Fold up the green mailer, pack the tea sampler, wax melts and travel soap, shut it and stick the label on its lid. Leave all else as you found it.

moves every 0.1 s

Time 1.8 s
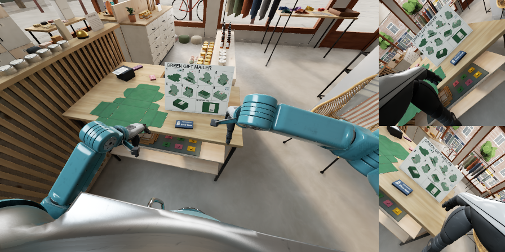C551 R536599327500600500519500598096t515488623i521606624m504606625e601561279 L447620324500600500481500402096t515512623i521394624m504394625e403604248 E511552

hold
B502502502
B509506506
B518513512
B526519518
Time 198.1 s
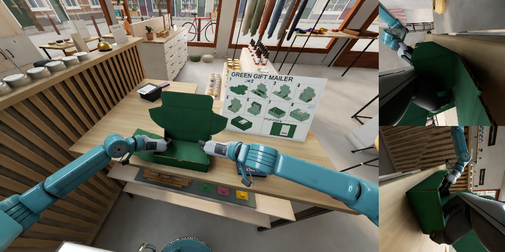C545 R521609330502576565403486519042t515518624i521575625m504575626e609574264 L470620346520559578403501524000t518464624i525450625m505451624e390592264 E508545

R486478493482501501500 Lt500485495i495511494m500503498
R480485500481502500500
R476490507481504499500
R474493511481504499500
R474495511481504499500 Li499512494
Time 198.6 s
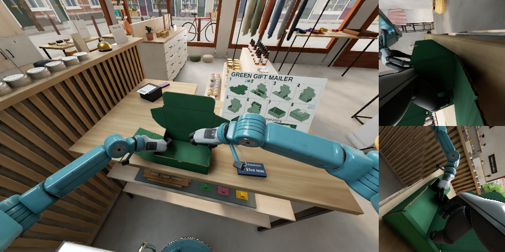C545 R511602329504593536404493527042t515518624i521575625m504575626e598565279 L470620346520559578403500524000t516463624i521450624m504451624e390592264 E508545

R477505509483504500500
R481518508486503500500
R489531505492502500500
R496539502
R500539500
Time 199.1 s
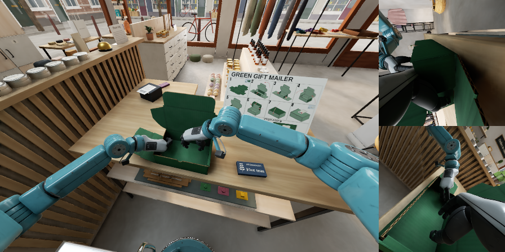C545 R503611331506599516405500533042t515518624i521575625m504575626e587568284 L470620346520559578403501524000t517464624i525452624m504451624e390592264 E508545

R500535500
R500528501
R500523501
R502517500
Ri500503501 Lt502484494
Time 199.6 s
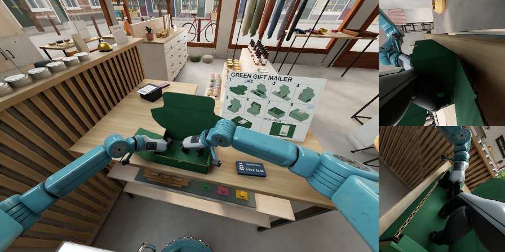C545 R502622332505598517405499532042t515517624i521572625m504575626e585574283 L470620347520559579403500524000t517464624i525452624m504451624e390592265 E508545

Ri501504501
Rt501503500i501505501
hold
Rt501504501i501506502 Lt501492497i496506497m500501499
Lt500500501i500500501m500499500
Rt501504501i501507502 Lt500501500i501499500
Rt501504500 Lt500501500i501498500m500498500
Ri502508501 Lt501501499i501498499m500497500
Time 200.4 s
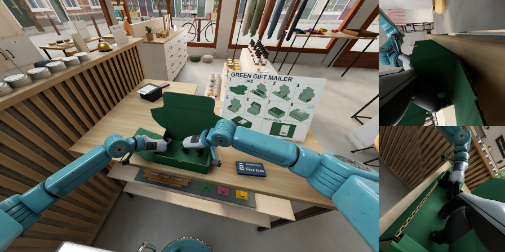C545 R502622332505598517405499533041t515517625i521572625m504575626e585574283 L470620347520559578403500525001t516467624i525451624m504450624e390592265 E508545

Rt501504500 Lt500502500i501496500m500496501
Ri502509501 Lt500505500i500491501m500490501
Rt501504500 Lt499506500i497490501
Ri501509501 Lt499505500m500493501
Rt501505500i501510501 Lt499501501i497496501
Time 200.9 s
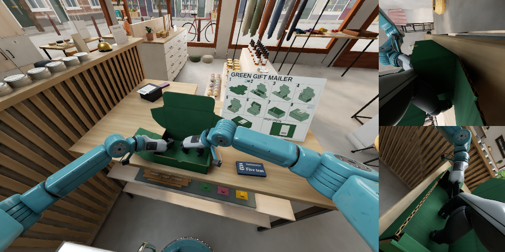C545 R502622332505598517406499533041t515518625i521573625m504575626e586573283 L470620347520560578403500525018t516473624i524440625m504439625e390592265 E508545

Li498498501
Lt500498500
Ri501511501 Li499500500
Lt500498500
Lt500498500
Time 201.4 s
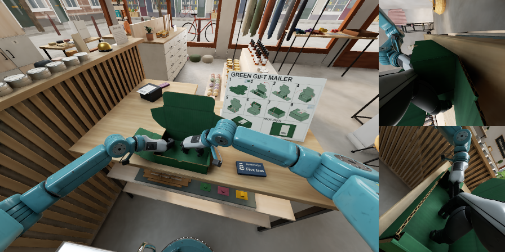C545 R502622332505598517405499533041t515518625i521574625m504575626e586573283 L470620347520560578403500525019t515472624i521438626m504438625e390592265 E508545

L500501501500500500500
Rt501504499i501511500 L499494500494500501500
Ri501512500 L498484500487500503500
L496478499482500504500
L495478498481500504500
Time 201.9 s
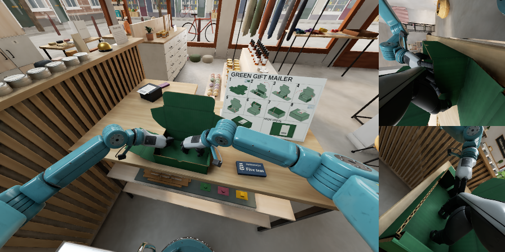C545 R502622332505598517405499533041t515519624i521575624m504575626e586573283 L470616346518570570403500525017t515471625i521438625m504438625e390589271 E508545

L493480496481499504500t500501500
Ri501511502 L490482494481497504500
L487483491482496504500t500499500
Rt501504501i501512502 L486485491483496504500t500497500
L491492495489498502500
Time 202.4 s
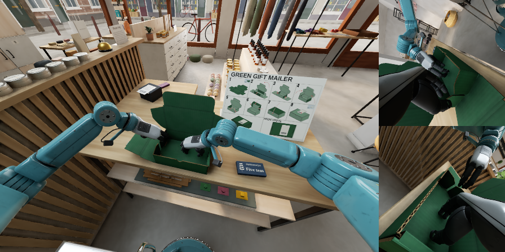C545 R502622332504598517405498532041t515518624i521574625m504575626e586574283 L463606340509591541402500520017t515470625i521438625m504438625e389581280 E508545

hold
L499501501499500500500
Ri501512501 L500501502
Rt501504500
hold
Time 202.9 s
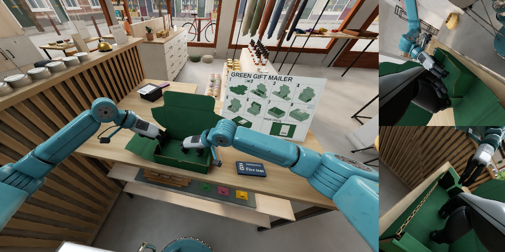C545 R502622332504598517405498532044t515518625i521578626m504575626e586574283 L463605339508592538402501519015t516468625i521438625m504438625e389580280 E508545

Ri501508501
L500502503
Rt502505499i500503500 L500503503
Ri500502500
Ri500501500
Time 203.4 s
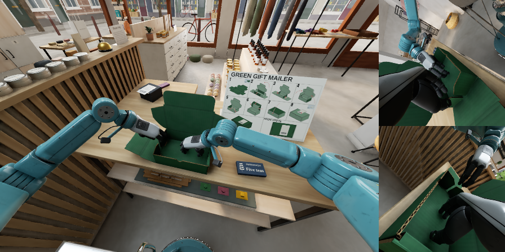C545 R502622332504598518405498532046t514517624i521581626m504575626e586574283 L463605339508592538402501519015t516468625i521438625m504438625e389580280 E508545

Ri500502500m500499500
Rt502511499i499495499m500497499 L500501502
Rt502518497i499489498m501494498 L497498499495499501500t500495500i500505500m500505500
Rt503523495i499485498m501493498 L491491495488497502500
Rm500496499 L483492494484496503500t500495500i500506500m500505500
Rt502509498i500489499m500499500 L475500495483495503500t500495500i500506500m500505500
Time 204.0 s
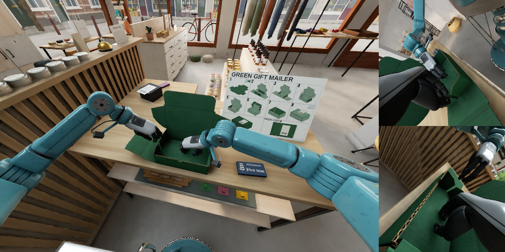C545 R501623332502598518405496532019t517538620i520575624m504568624e586574282 L458603336504597522401500515005t516463625i521444626m504444625e389578282 E508545

Rt499482504i501500502m500507502 L476511498484495502500t499495500i500506500m500505500
L483520500486497502500t499495500i500505500m500505500
L493517501492499501500t500497499i499503499m500502499
Rt500485502i501500501 L499508501t501487495i499510496m500505498
Rt500485502i501500501 Lt503476489i498517492m500508496
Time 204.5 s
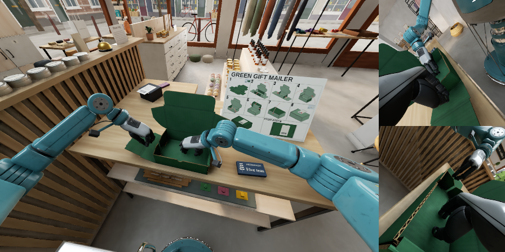C545 R501622332502598518405496532034t515526623i521575626m504575626e586574282 L452609335501600507401501511000t515457624i521449625m504450625e388577282 E508545

R500501501500500500500t500484502 Lt503477490
Rt500484502 L500501502t502487495i499510496m500503498
Rt501487501 Lt501496499i500504499m501500500
Ri500500499 Lt501500500i500501500m500499501
hold
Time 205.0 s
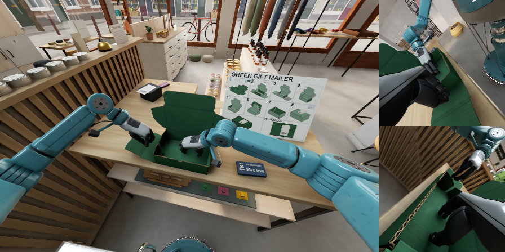C545 R500622332502598518405496532047t514514625i522575626m504575626e586574282 L452609335501600507401500511000t514457624i522449626m504450625e388577282 E508545

Rt501496500 Li499502499
R505509500499500498500t501498501 L500501500498500500500
R508517499498501496500t501499501 L499502499497499501500
R509520499498501496500t501499501 L503508499496499501500
Rt502498501 L509515500495500501500
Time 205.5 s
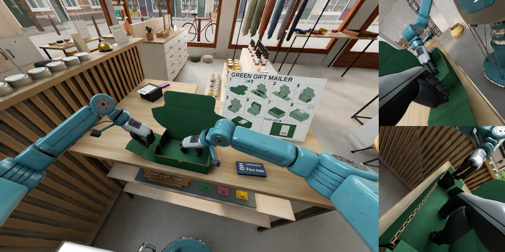C545 R501622332505598517405499533044t514516625i521576625m504575626e585574283 L452610335500600504400500510000t514458624i522449626m504450625e389578283 E508545

Rt502498500 L516514499496500500500
Rt502498500 L522508498498500500500
Ri500498500 L525503497
Rt502499501 L525502496
Rt503499501 L523501493
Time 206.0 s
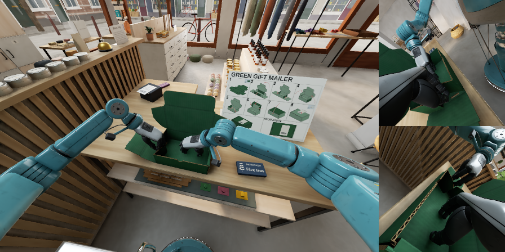C545 R501622332505598517405499533044t514517624i521577625m504575626e585574283 L464614332500600500400500510000t514458624i522449626m504450625e395581285 E508545

Ri500497501 L520501491
Rt503499501 L517501489
L514501488
Rt503500500i499497500 L510501487
Rt503501500i499496500 L507501487
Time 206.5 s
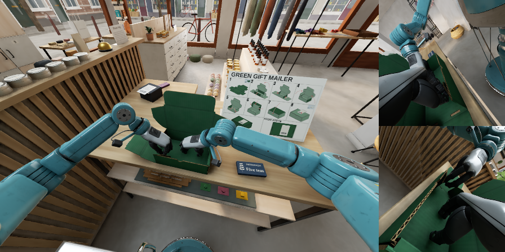C545 R501622332504598517405498532044t514517625i521576626m504575626e585574283 L471613325500600500400500510000t514458624i522449626m504450625e397584285 E508545

L504501492
Rt504502500 L502501497
Ri500496500
hold
Rt504503500 L501501501t500498499
Ri500495500 L500498504
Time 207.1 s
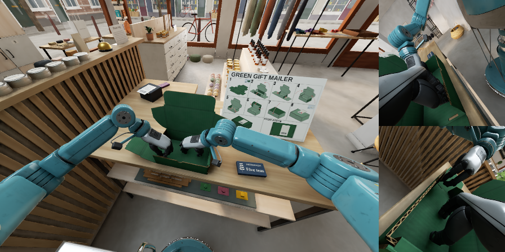C545 R501622332504598517405498532044t514516624i521576626m504575626e585574283 L471614323500600500400500510000t514458624i522450625m504450625e397584284 E508545

L498489511
Rt505504501 L494479517
L487472518
Ri500494500 L480470516500499500500
Rt505504500 L469475515500497500500
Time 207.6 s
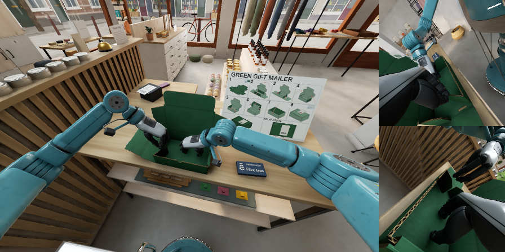C545 R501622332504598517405498532044t515517625i521577626m504575626e585574283 L466602329500600500400500509000t514458624i522449626m504450625e396579288 E508545

Ri499493499 L459483514500494499500
Rt505505500 L452491513500491498500
L449496511499490498500
Rt505505500 L447498511499490498500
L447499511500490499500t501498499
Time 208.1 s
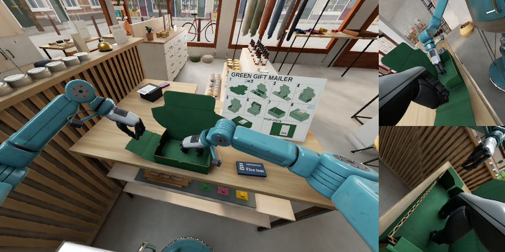C545 R502622332505598517405499532043t515518625i521575625m504575626e585574283 L445597335503600500400503496000t514458624i522449626m504450625e383572280 E508545

L448501510500489499500
L450506509500488500500
L453516506499487501500
Ri500493500 L457525503499485503500
Rt505506500 L460531501499484503500
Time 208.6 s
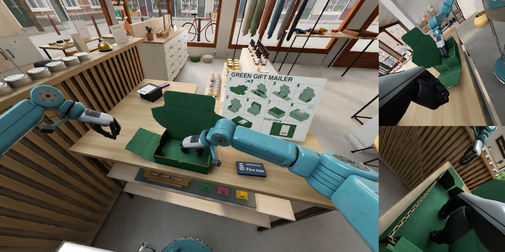C545 R502622332505598517405499532043t515518625i521575625m504575626e585574283 L418600338504600500403504475000t514458623i522449626m504450625e373566268 E508545

Rt505506499i501493499 L466529501499485503500
L480518501
L493507501500497502500
hold
Rt505507500
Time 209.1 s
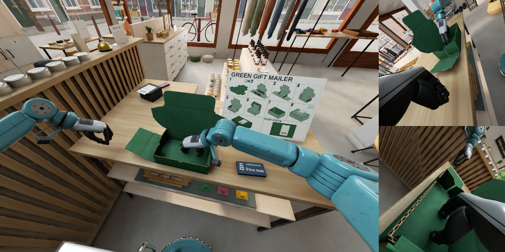C545 R502622332504598517405498532043t516518624i522576625m504575626e585574283 L407609338500600500409500459000t514458623i522449626m504450625e370564262 E508545

L501501502
Lt501497499
Rt504507500 Lt499514501i500491502m501491500
Ri499493500 Lt499520501i499491501
Rt504508500 Lt499520501i499491501m501491500
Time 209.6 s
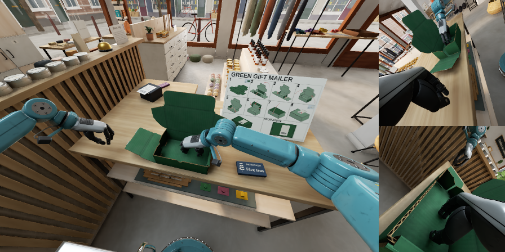C545 R502622332505598517405499533043t515518624i521576625m504575626e585574283 L407609338500600500409500459010t513468624i521443627m504444625e370564262 E508545

Ri499492500 Lt498519500i499481503m500482506
Lt499511499i500482502m500482505
Lt499507500i500482501m500482504
Li501485499m500481502
Li501482498m500481501
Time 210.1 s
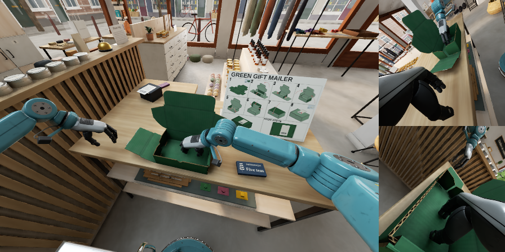C545 R502622332504598517405498532042t515518625i521575626m504575626e585574283 L407609338500600500409500459049t512486624i521421629m505422630e370564262 E508545

Li501482498m500481500
Rt505509499 Li501482496m500481498
Ri500493499 Li501484496m500481497
Li501487495m500481495
Li501487494m500482494
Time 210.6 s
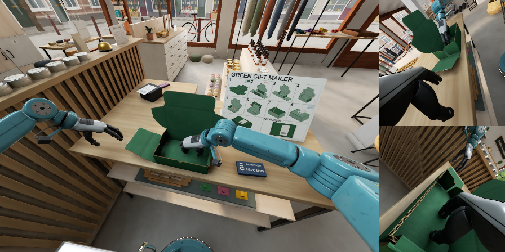C545 R502622332504598517405498532042t515518624i521576626m504575626e585574283 L407609338500600500409500459081t512486624i523392623m504388629e370564262 E508545

Ri500492499 Li501488494m500484493
Li501485492m500486493
Li501485491m500487492
L500501501m500491494
hold
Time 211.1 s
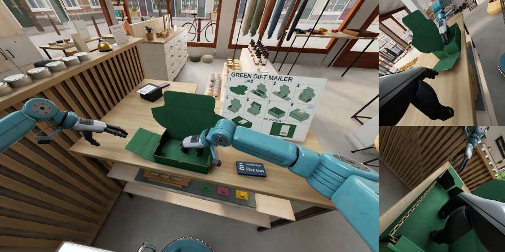C545 R502622332504598517405498532042t515518624i521576626m504575626e585574283 L407609338500600500409500459096t512486624i524371612m504366618e370564262 E508545

Lm500498498
hold
Ri500491499
Rt504509499
L502511502
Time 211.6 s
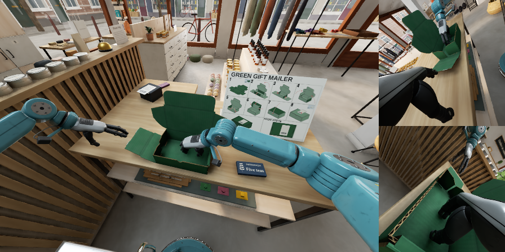C545 R502622332504598517405498532042t515518624i521576626m504575626e585574283 L407609338500600500409500459096t512487624i524370611m504364616e370564262 E508545

Rt504510499 L504524502
L508529501
Ri500491498 L512526501500501500500t500501500
L518515500500503499500
L522502499500504499500
